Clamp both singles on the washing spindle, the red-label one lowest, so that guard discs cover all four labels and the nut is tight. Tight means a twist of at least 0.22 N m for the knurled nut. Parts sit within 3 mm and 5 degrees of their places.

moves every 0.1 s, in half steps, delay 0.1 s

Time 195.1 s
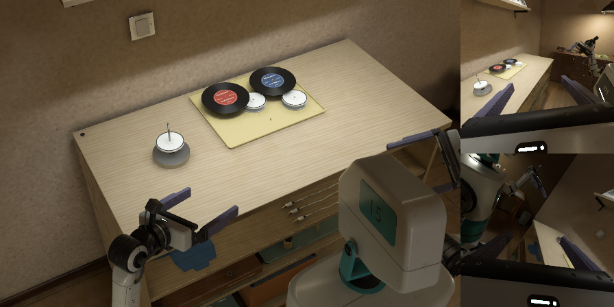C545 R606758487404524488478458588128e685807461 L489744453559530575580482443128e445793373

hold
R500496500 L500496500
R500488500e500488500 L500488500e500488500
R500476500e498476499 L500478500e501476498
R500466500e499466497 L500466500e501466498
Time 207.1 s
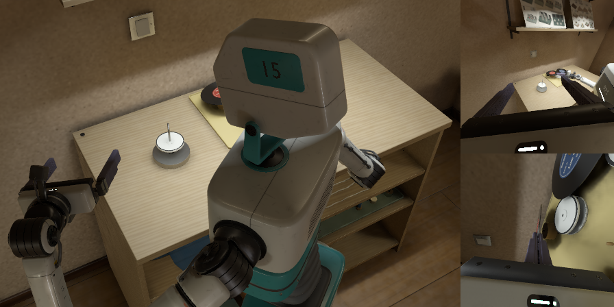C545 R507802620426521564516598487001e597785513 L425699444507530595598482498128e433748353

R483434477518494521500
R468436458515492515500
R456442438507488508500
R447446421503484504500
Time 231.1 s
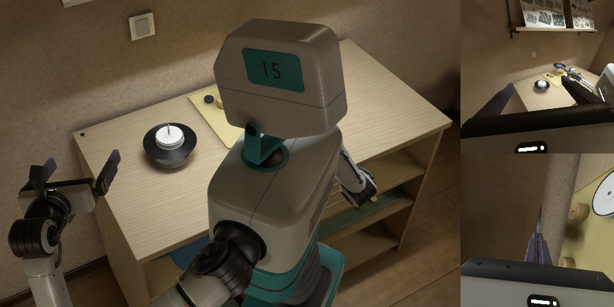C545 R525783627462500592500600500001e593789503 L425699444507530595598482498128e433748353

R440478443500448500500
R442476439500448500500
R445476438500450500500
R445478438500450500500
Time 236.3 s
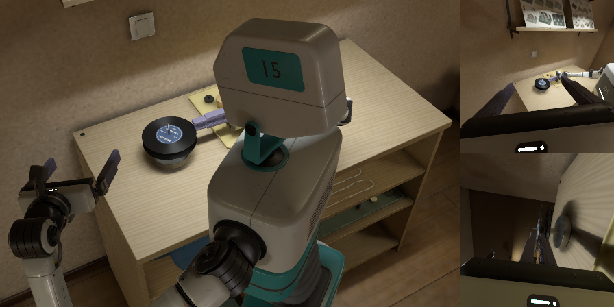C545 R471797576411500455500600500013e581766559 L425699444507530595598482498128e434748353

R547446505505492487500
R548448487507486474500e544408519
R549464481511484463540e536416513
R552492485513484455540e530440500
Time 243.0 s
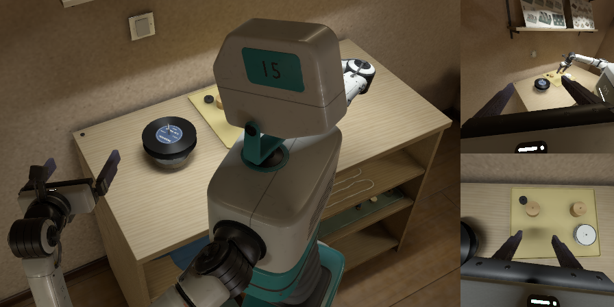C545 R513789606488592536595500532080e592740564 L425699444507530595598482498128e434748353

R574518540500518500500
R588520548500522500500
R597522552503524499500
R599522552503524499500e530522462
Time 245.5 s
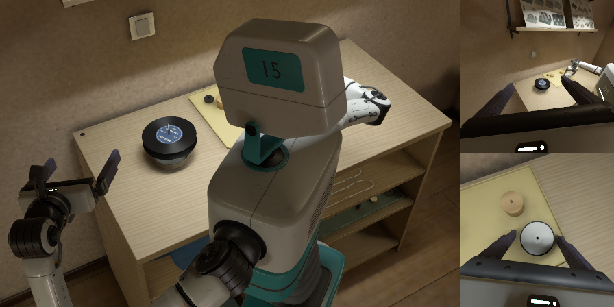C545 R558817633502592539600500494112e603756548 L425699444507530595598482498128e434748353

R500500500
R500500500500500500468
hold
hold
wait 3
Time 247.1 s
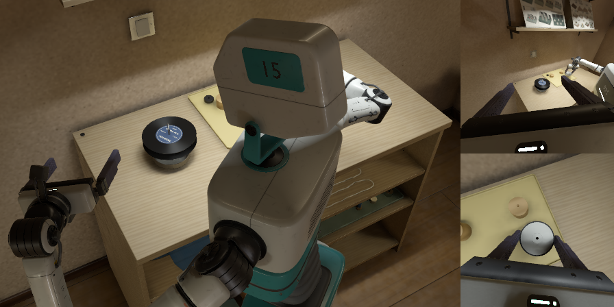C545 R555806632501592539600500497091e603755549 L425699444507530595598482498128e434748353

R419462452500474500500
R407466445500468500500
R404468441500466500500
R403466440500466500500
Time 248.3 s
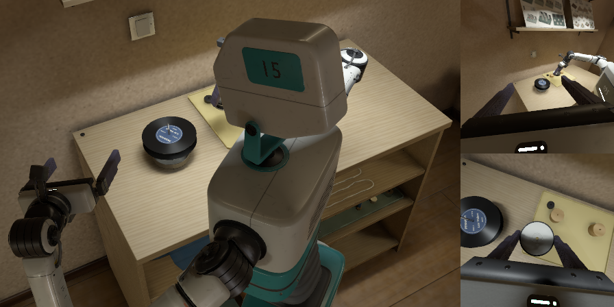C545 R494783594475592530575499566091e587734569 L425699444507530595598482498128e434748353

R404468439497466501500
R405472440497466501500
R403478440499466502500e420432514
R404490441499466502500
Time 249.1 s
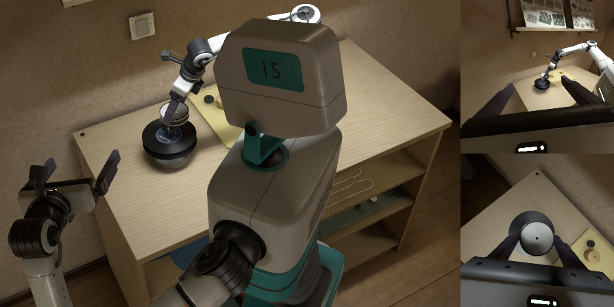C545 R454777568464592514536499593091e552703576 L425699444507530595598482498128e434748353

R481512492499494502500
R494512499
R499508502
R500504500
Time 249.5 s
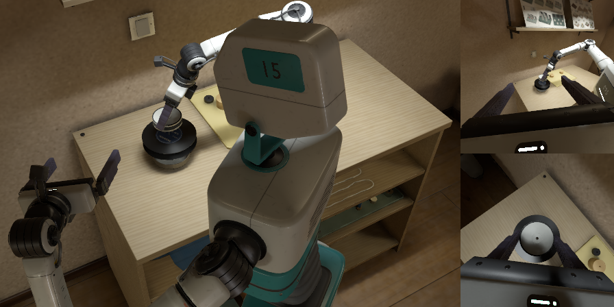C545 R450780566463592513532500595091e546700575 L425699444507530595598482498128e433748353

R500502500
hold
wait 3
R501500503
R500502504
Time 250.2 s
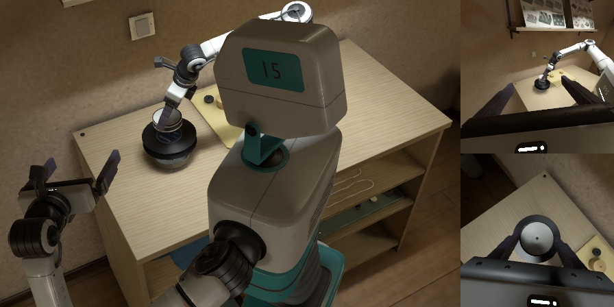C545 R450780566463592513532500595091e546700575 L425699444507530595598482498128e433748353

R500502504
R501506503
R501512503e496494498
R500520500e495490497
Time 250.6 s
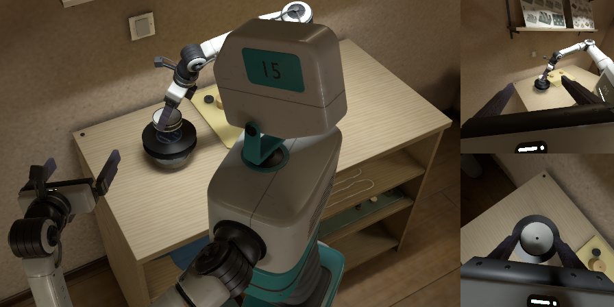C545 R450781567463592513532500595091e546701575 L425699444507530595598482498128e433748353

R498524499e492494498
R500530500e491500500
R500534500e489498499
R500532500e488496498
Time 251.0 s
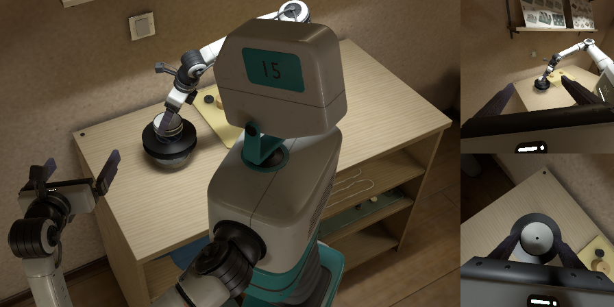C545 R450786567463592513532500595091e544700575 L425699444507530595598482498128e434748353

R500526500e488494498
R500518500e494496499
R500510500
R500504500
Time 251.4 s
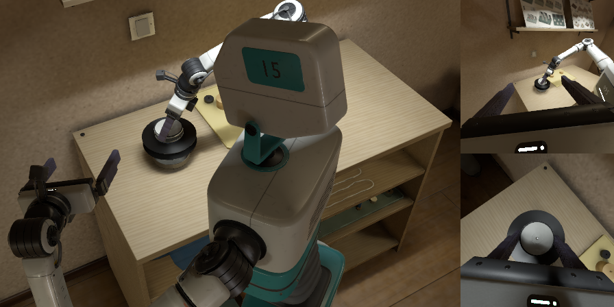C545 R450792567463592513532500595091e542699574 L425699444507530595598482498128e434748353

hold
hold
R500500500500500500516
hold
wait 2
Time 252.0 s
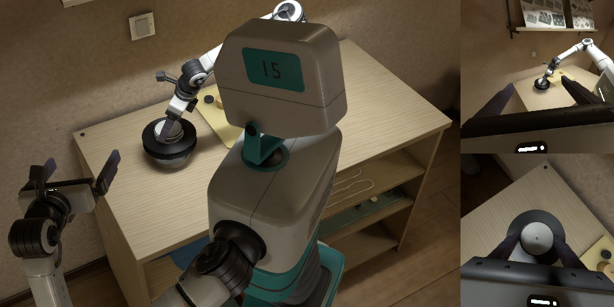C545 R450793567463592513532500595091e541699574 L425699444507530595598482498128e434748353

hold
hold
R500498500
R503492499
R505482498
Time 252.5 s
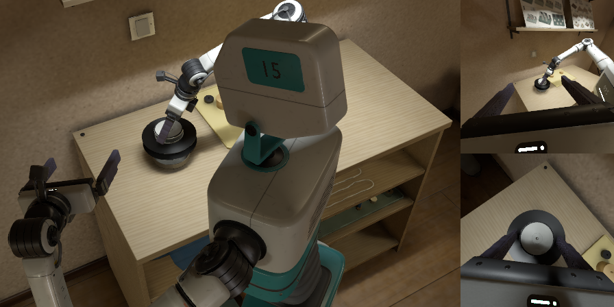C545 R450793567463592513532500595107e541699574 L425699444507530595598482498128e434748353

R507468499
R512456502502498501460
R526452514507498499460
R544450528513498498460
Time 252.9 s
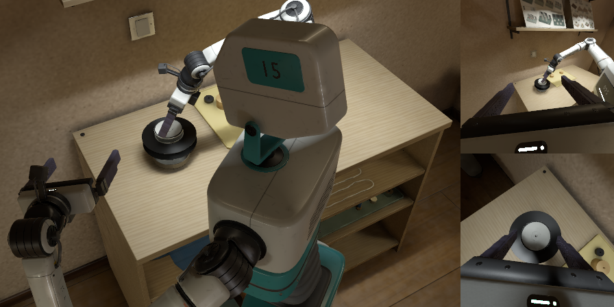C545 R454783568463592515531497595094e549697574 L425699444507530595598482498128e434748353

R563452548519496499462
R579456563523494499500
R587458570526492498500e606580501
R582462572525494500500e597618498
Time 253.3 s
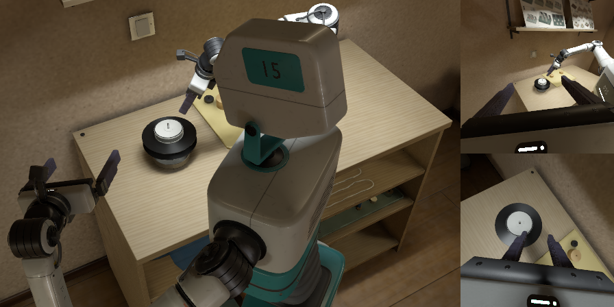C545 R468774579462589526527484595056e564702574 L425699444508530595598482498128e434748353

R566482576516498504500
R547506582504504509500
R525534589490508515500
R509552593479512518500
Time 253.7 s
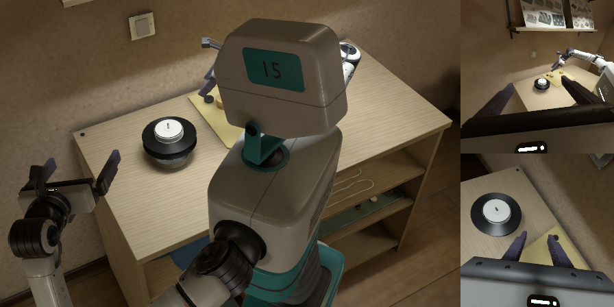C545 R480772596456584531528479594056e581731572 L425699444508530595598482498128e434748353

R501562594472512521500
R499564595472512523500
R497564594471514525500
R496560591472514523500
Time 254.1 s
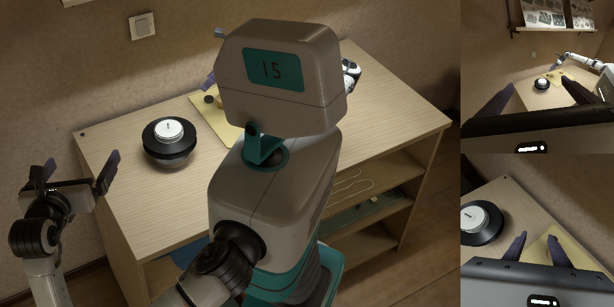C545 R480786616445581517537506593056e583743569 L425699444507530595598482498128e434748352

R499548577479508514500
R501536562488504505500
R499530547492500498500e442538510
R499526527495490484500
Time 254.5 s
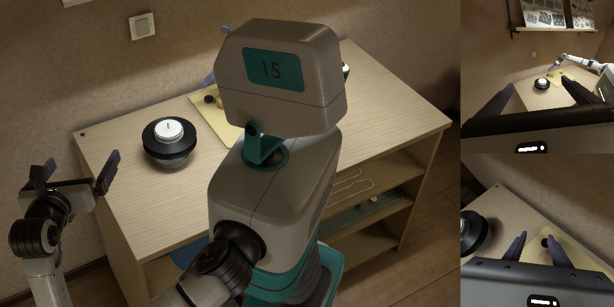C545 R480796631438578507540523589056e576745572 L425699444507530595598482498128e434748352

R500520513502482471500
R501514510507478463500
R504514505506474455500
R503512504508470452500
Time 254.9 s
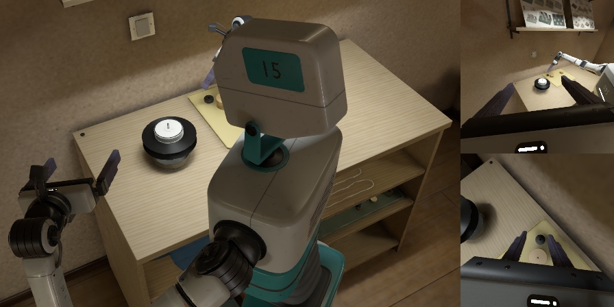C545 R480800634457590500530514594056e558748575 L425699444507530595598482498128e434748352

R503514504509468450500
R504518505508472456500
R504528505506478464500
R505532503504486475500
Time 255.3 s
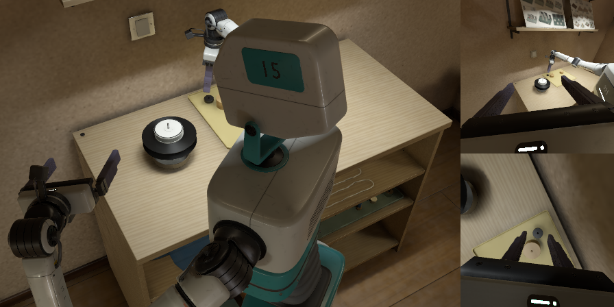C545 R481804635490599498511503599056e534742576 L425699444507530595598482498128e434747352

R504526502503492486500
R504520502
R499510502
R499504502501500498500
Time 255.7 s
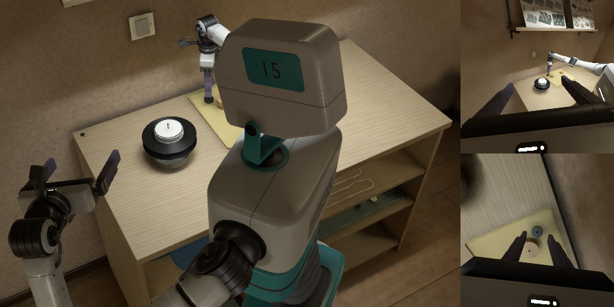C545 R482809635500600500505500600056e525740574 L425699444507530595598482498128e434748352

hold
hold
hold
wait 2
R499508497
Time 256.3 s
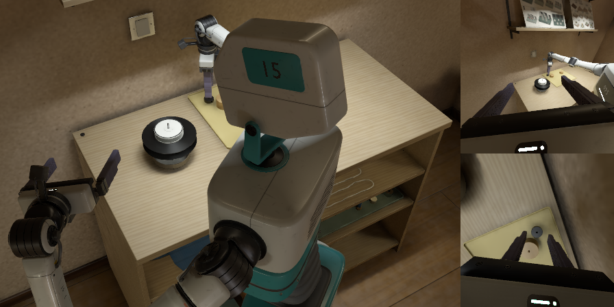C545 R482809635500600500505500600056e524740573 L425699444507530595598482498128e434748352

R499516497
R500524500
R500532500501500503500
R498534499
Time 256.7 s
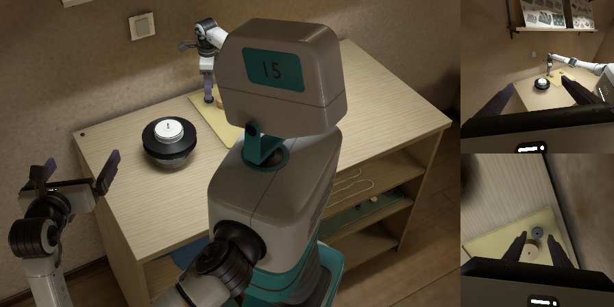C545 R482812635500600500505500600056e524741573 L425699444507530595598482498128e434748353

R500530500
R498522499
R500516500
R500508500
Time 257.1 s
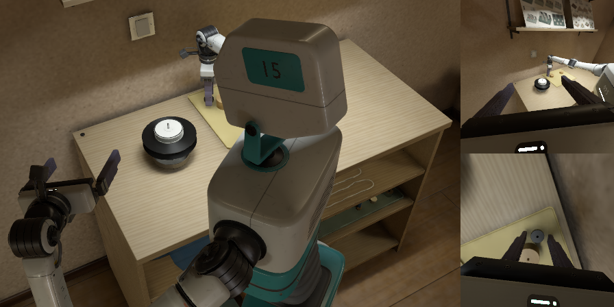C545 R482819635499600500505500600056e523744572 L425699444507530595598482498128e434748353

hold
hold
R500500500500500500468
hold
hold
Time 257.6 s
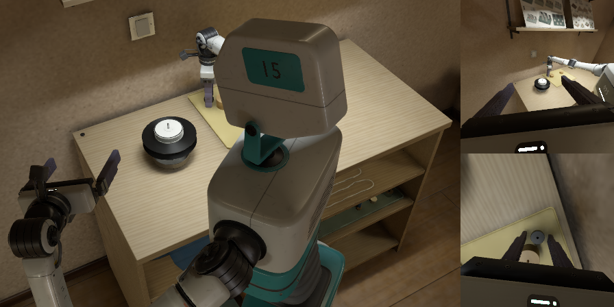C545 R482820635499600500505500600056e523744572 L425699444507530595598482498128e434748352

hold
hold
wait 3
R500492500
R500484500
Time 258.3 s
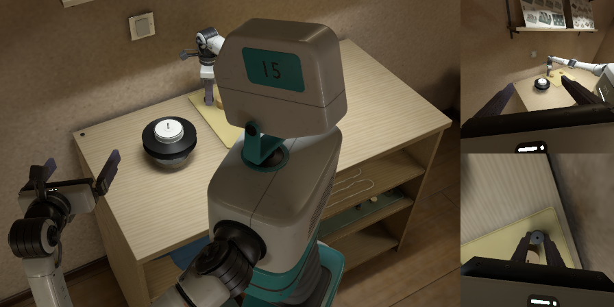C545 R482820635499600500505500600035e523744572 L425699444507530595598482498128e434748352

R500470500
R499456497500498500500
R494446485498486499500
R488444471498468499500
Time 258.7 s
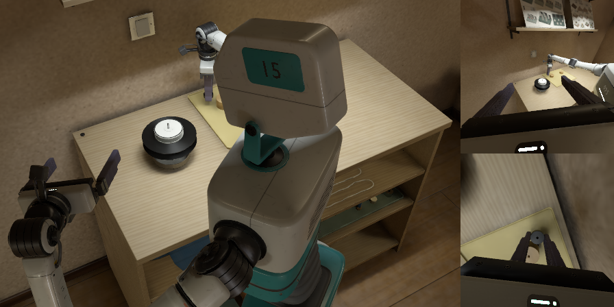C545 R481813635499600501505500600035e526743573 L425699444507530595598482498128e434748352

R477444446500442500500
R469448427500420500500
R464452415498410499500e521508502
R462454411498406499500
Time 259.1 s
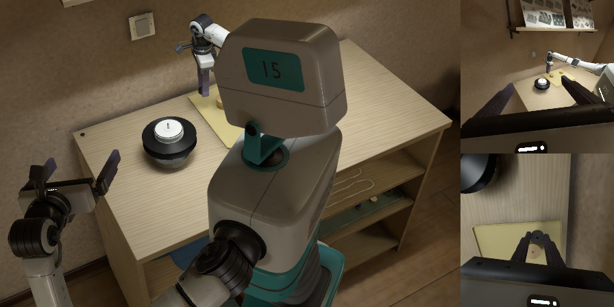C545 R477801624499600501464499593035e534743575 L425699444508530595598482498128e434748353

R462452411498404499500
R460452410498402499500
R458452409498402499500e485474503
R459452412498402499500e484460505
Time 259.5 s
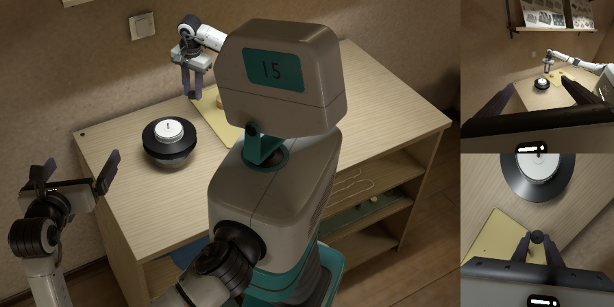C545 R468790604499600501410499545035e536743576 L425699444507530595598482498128e433748353

R459454412498402499500e482454504
R460460410498404499500e477458501
R459472412498404499500e472468496
R460486415498406499500e467474494
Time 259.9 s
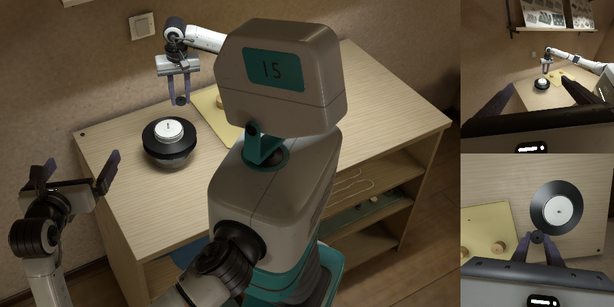C545 R460781585500600501404500471035e532734577 L425699444507530595598482498128e434748352

R467498427500420500500
R474506443499438502500
R483514464497462501500
R492518485498482499500
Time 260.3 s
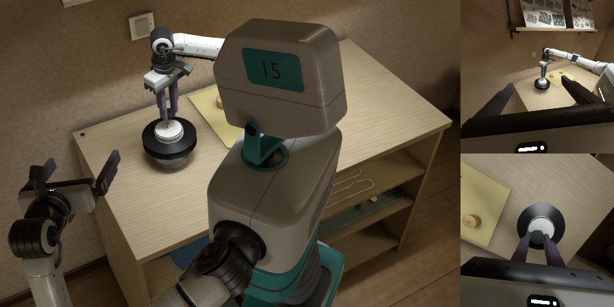C545 R452779568500600501439500421035e525731575 L425699444507530595598482498128e434747352

R497514496500494500500
R500508500
hold
hold
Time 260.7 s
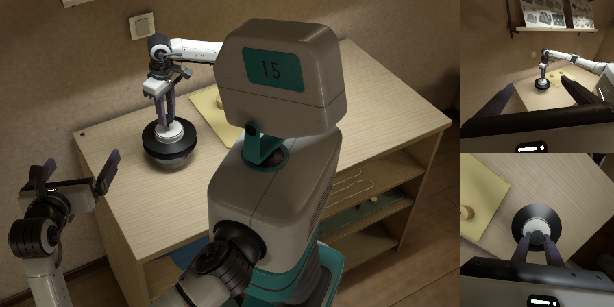C545 R451782566500600500445500416035e524732575 L425699444507530595598482498128e434747352

R500500500
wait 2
R499502502
R501502503
R501504503
R498506504
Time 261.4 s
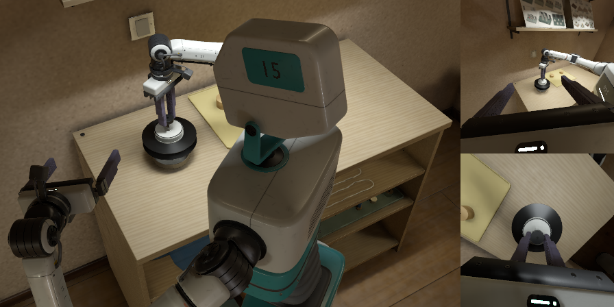C545 R451783567500600500445500416035e524732575 L425699444507530595598482498128e434748352

R498512504
R500516500
R502518501
R500518500
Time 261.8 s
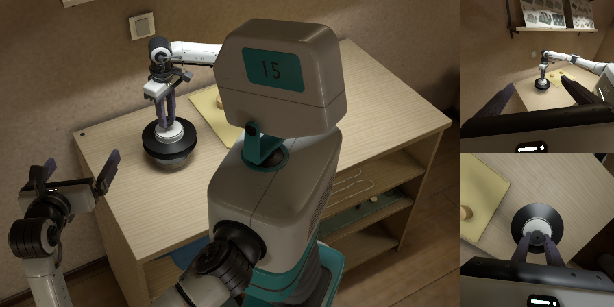C545 R451786567500600500445500416035e524733575 L425699444507530595598482498128e434748352

R500516500
R500510500
R500504500
hold
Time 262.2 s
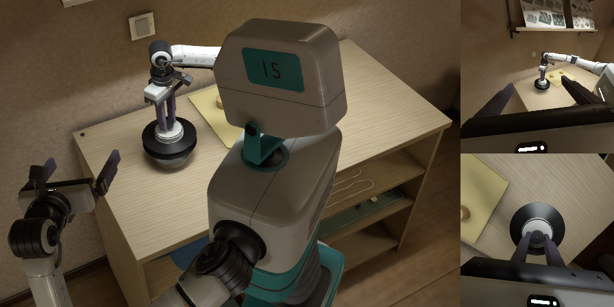C545 R451788567500600500445500416035e525734575 L425699444507530595598482498128e434748352

hold
R502502501500528500500
R502502501500558500500
R503502499500582500500
R501502498500598500500
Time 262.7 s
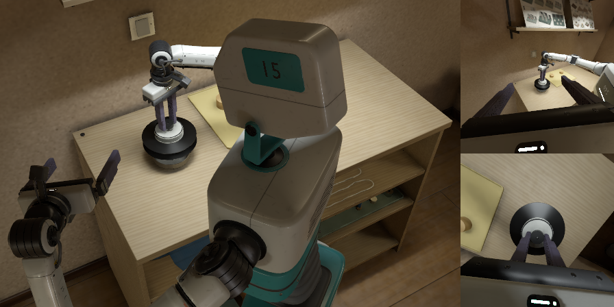C545 R451788567500600500428500430035e525735574 L425699444507530595598482498128e434748352

R501502498498606499500
R501502498497606501500
R501502498497606501500
R499502497497608501500
